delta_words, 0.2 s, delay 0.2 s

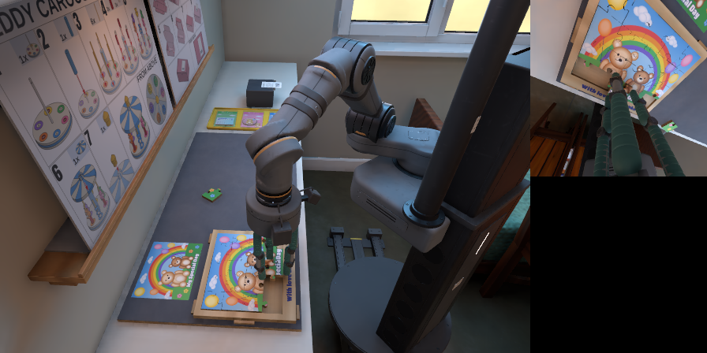R 20 591 450, 1 100 0, -95 1 31, 46. Base. Camera 633, 0 61 79, 100 -1 0

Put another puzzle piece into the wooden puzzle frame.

R down 4 close 10 B500500500
